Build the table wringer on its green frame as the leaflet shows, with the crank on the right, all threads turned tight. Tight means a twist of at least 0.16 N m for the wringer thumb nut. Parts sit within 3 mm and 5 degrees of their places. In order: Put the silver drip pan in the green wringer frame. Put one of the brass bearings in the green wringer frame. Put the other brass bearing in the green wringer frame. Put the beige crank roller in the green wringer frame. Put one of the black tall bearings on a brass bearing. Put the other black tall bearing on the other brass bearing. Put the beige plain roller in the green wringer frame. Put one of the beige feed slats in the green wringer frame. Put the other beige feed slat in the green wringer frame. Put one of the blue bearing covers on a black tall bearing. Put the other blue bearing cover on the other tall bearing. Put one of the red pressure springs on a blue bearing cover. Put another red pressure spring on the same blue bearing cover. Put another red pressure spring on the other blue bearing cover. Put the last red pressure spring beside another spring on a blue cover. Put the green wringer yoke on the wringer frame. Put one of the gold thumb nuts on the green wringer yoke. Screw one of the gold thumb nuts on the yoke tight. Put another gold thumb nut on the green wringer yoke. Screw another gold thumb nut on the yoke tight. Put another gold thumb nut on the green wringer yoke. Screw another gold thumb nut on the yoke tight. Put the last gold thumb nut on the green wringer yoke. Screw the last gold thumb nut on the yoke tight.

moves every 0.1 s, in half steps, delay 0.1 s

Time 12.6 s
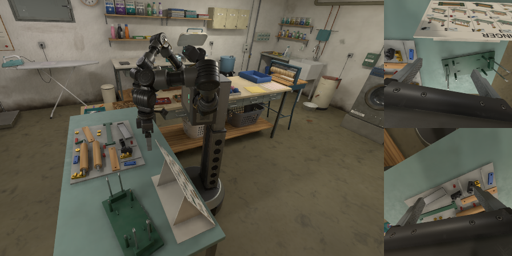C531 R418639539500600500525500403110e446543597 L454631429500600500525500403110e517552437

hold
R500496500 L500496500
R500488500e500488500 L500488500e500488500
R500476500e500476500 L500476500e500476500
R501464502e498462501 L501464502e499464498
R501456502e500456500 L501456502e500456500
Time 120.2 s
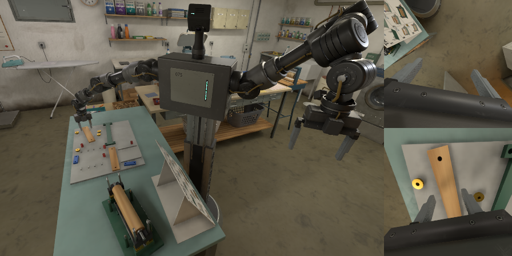C531 R304699558500600500580500561058e362597536 L590581355500600500594500465110e619502410

hold
hold
hold
hold
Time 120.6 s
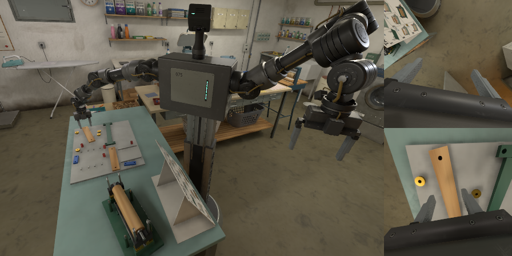C531 R304696558500600500580500561058e361592536 L590581354500600500594500465110e619502410

R513514481500500500496
R527530463
R534542454
R527542465
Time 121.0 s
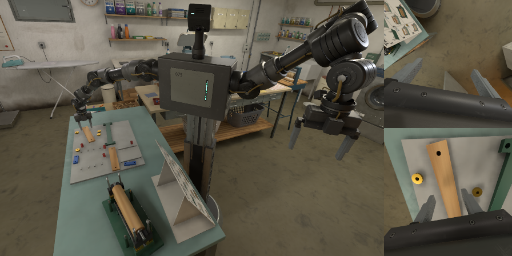C531 R307699555500600500580500561055e360591535 L590581355500600500594500465110e619502410

R517544480
R506544492
R501530498
R500512500
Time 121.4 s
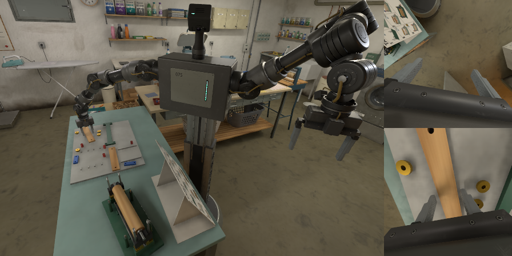C531 R310706550500600500580500561054e361596533 L590581354500600500594500465110e619502410

hold
R500500500500500500476
hold
R500500500
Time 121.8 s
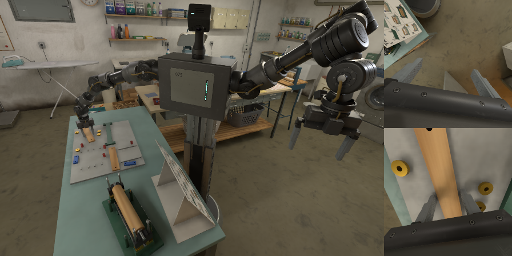C531 R310709550500600500580500561052e361598533 L590581354500600500594500465110e619502410

hold
hold
hold
R501476498
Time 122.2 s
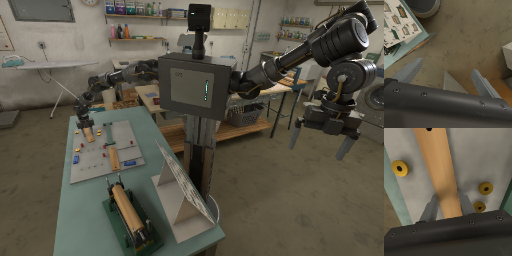C531 R310709550500600500580500561043e361598533 L590581354500600500594500465110e619502410

R502452491
R502442470
R510452443
R519460411501500498500
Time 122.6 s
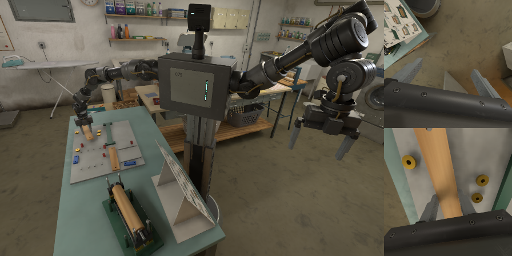C531 R310702548500600500580500561043e359587534 L589581355500600500594500465110e619502410

R525464386
R531468372503500497500
R535466366503500495500
R540466367
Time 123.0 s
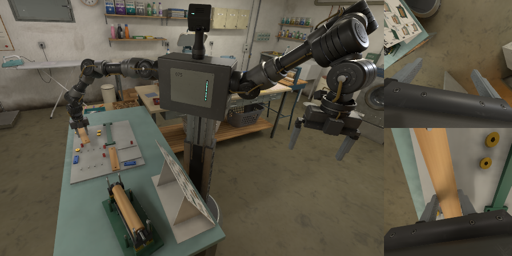C531 R314695527501600501580499561043e356576532 L590581354500600500594500465110e619502410

R540466369501500496500
R547466369501500498500
R552468372503500497500
R558468372
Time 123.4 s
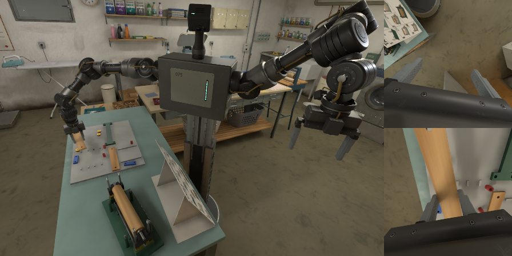C531 R324687498503600502579496561043e355576529 L590581354500600500594500465110e619502410

R561466375501500496500
R564466379501500496500
R567468380503500495500
R570468379
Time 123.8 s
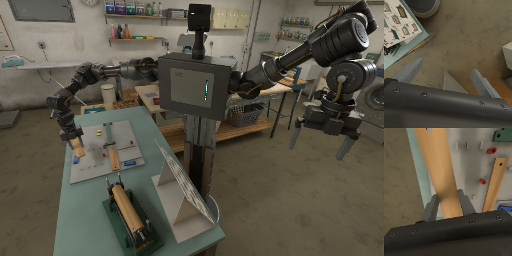C531 R335681474505600504579494561043e354581521 L590581354500600500594500465110e619502410

R573466382503498497500e498530417
R579466387e497506411
R584468389501500498500e498492401
R591466392501500496500e501482398
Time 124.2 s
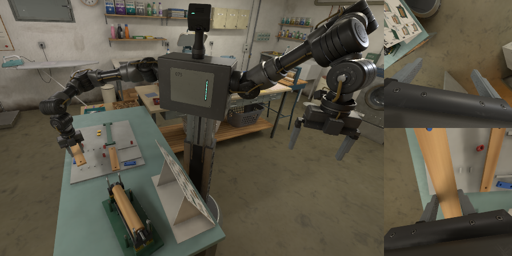C531 R350674451506600505579492561043e353586506 L590581354500600500594500465110e619502410

R594466397503500495500e506472394
R594468401e511464390
R596468401503500497500e520456384
R598466400e529448379
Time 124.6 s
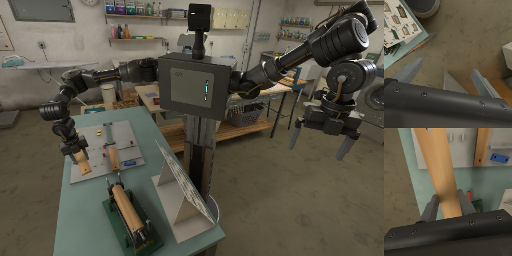C531 R368668431509599506579489561043e354581485 L590581354500600500594500465110e619502410

R598466400501500498500e537444380
R599468406501498498500e548436381 Le499502498
R603470411e556444387
R608478416501500498500e562464394
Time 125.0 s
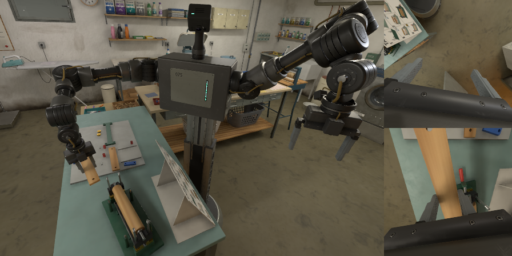C531 R387661411510599508578487561043e361570461 L590581354500600500594500465110e619502410

R615488418503500495500
R616496422
R618498421501500498500
R618502427501500498500
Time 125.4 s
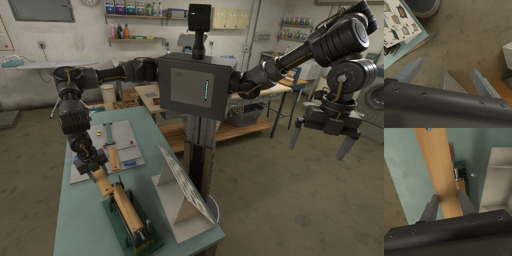C531 R410659395512599510578485561043e374566441 L590581354500600500594500465110e619502410

R612502435
R590504450
R563508467499500498500e553504459
R531506485
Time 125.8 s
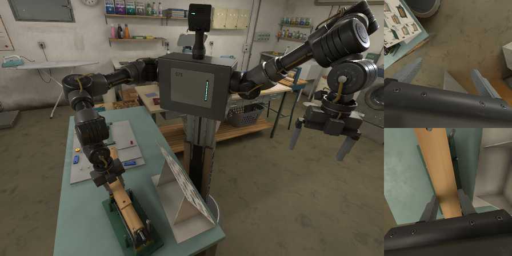C531 R430660383513599511578484560043e391569426 L590581354500600500594500465110e619502410

hold
R498500501
hold
hold
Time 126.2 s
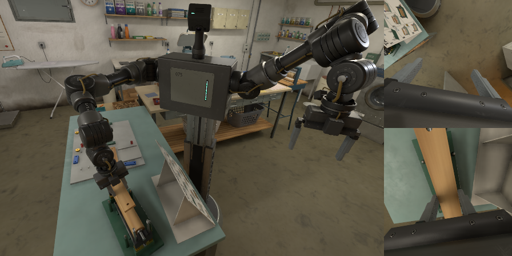C531 R432661382514599510578483560043e394569423 L590581354500600500594500465110e619502410

R495514483
R488530466
R481544449
R478550440
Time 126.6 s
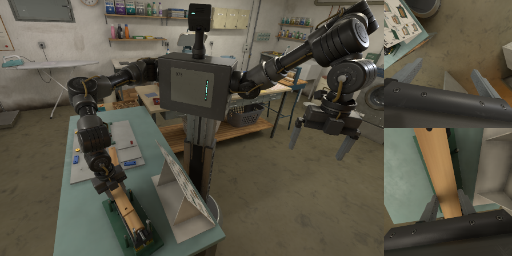C531 R431664377514598511578482560043e397571422 L590581355500600500594500465110e619502410

R479550444
R483550451
R494550473
R502554491
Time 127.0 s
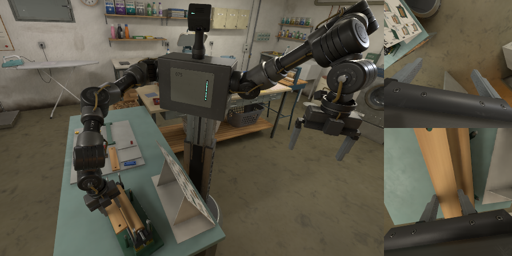C531 R427674367514598511578482560043e409578416 L590581354500600500594500465110e619502410

R506558505
R506558507
R506546505
R505532503
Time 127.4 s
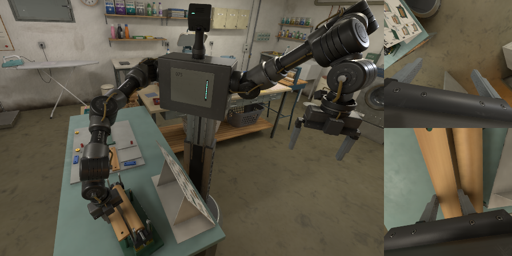C531 R428684367514598511578483561043e416587415 L590581354500600500594500465110e619502410

R502522501
R502518501
R502520501
hold
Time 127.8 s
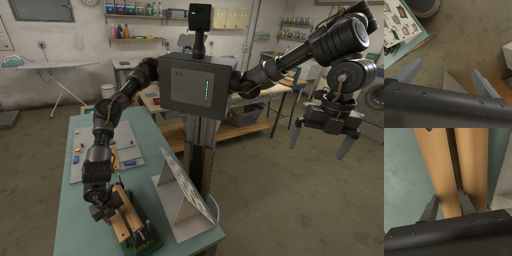C531 R428688367513599510578483560043e419590415 L590581355500600500594500465110e619502410

hold
R502500501
R501480502
R500458500
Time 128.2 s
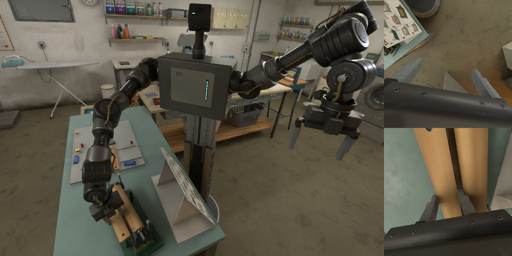C531 R429688368514599510578483561043e418590415 L590581355500600500594500465110e619502410

R498442501
R499438502
R501440504
R501446510e470456503
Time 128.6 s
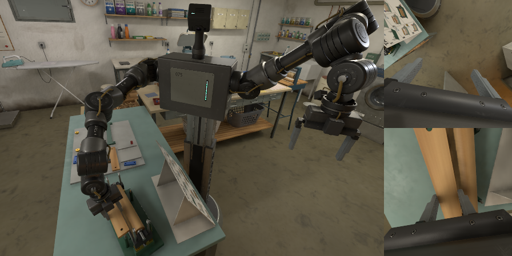C531 R428677368513599510578483561043e412583416 L590581354500600500594500465110e619502410

R504452520
R508450541
R516446562
R515450564
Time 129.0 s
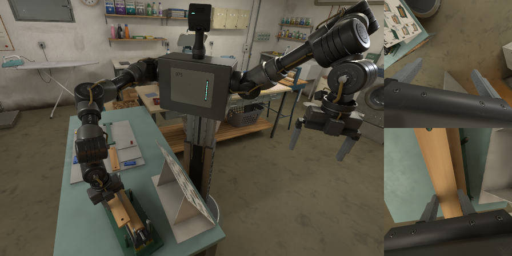C531 R430667373513599510578483560043e404575418 L590581354500600500594500465110e619502410

R512460553
R507478529
hold
hold
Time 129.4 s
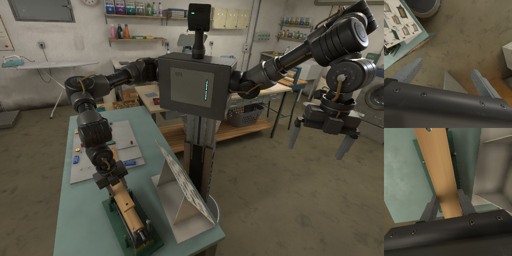C531 R432660382514599510578483561043e394571424 L590581355500600500594500465110e619502410

hold
hold
R494514485
R488530468
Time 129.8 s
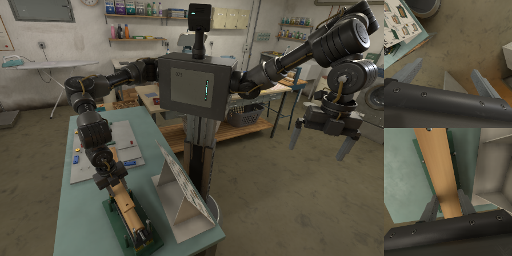C531 R432661381514599510578483561043e394571424 L590581354500600500594500465110e619502410

R485546448
R484552438
R484552440
R486550452
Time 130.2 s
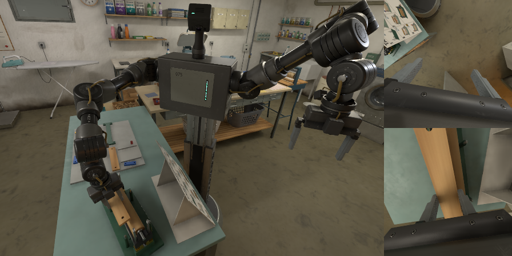C531 R429668373514598511578482560043e403575419 L590581354500600500594500465110e619502410

R494550473
R502554491
R507558502
R508556506
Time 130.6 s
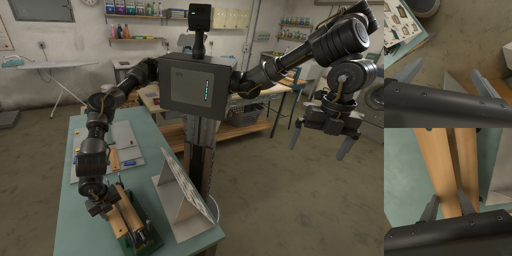C531 R428680366514598511578483560043e415583415 L590581354500600500594500465110e619502410

R506546507
R503532503
R502522501500500500500
R502520501e516512497
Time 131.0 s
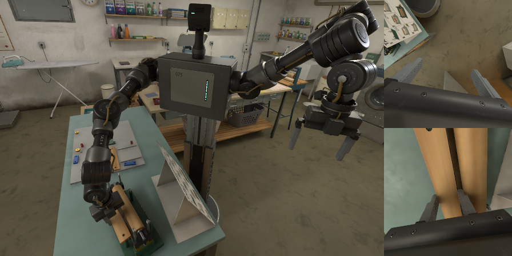C531 R429688367514598510578483561043e419590415 L590581354500600500594500465110e619502410

hold
R499506498
hold
hold
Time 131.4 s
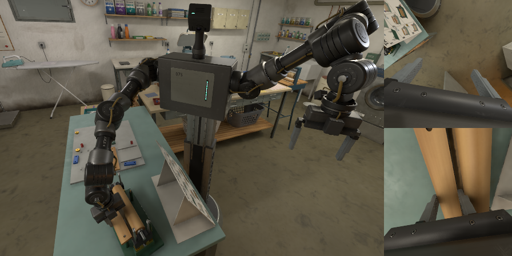C531 R429690368514598511578482561043e420592415 L590581354500600500594500465110e619502410

R498502499500500500509
hold
R498504499
R498506499501500502510
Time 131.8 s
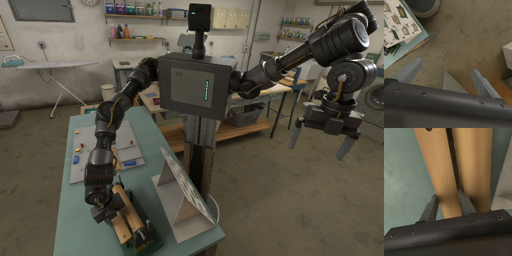C531 R429690368514598511578482561044e421592415 L590581355500600500594500465110e619502410

R497506497500500500504
R500504500500500500500
hold
hold
